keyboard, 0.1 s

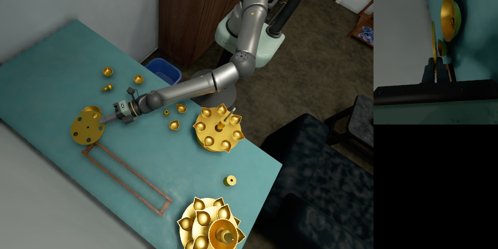R -226 747 309, -89 24 -38, 22 97 9, 4. Camera 808, 13 91 39, 99 -15 0

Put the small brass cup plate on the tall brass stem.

> x4
